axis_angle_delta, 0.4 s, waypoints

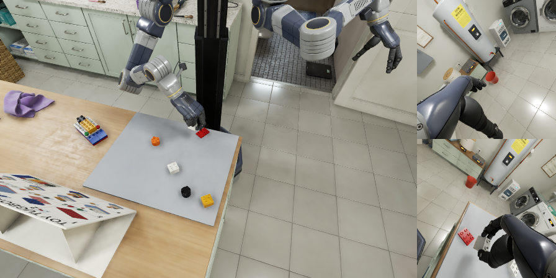R 411 -52 85, 0 1 -100, 43 90 1, 26, tips 15 25 124, 23 66 125, 6 66 125, -10 40 57, -21 41 52. L 242 590 260, 0 0 -100, -62 -78 0, 96, tips 15 12 123, 21 -106 124, 4 -106 125, -13 -107 122, -28 -104 102. Base. Camera 1008 10 702, -65 0 -76, -3 100 2

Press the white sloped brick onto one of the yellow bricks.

right position: 0.0 -6.8 0.0; rotation: -0.01 0.00 -1.00 17.6; gripper: 1.1; thumb: 0.3 2.4 -0.7; index: -0.2 -1.3 -0.4; middle: 0.0 -1.1 -0.4; ring: 0.0 0.2 -0.1; little: 0.0 0.1 -0.1
left position: 0.0 0.0 0.0
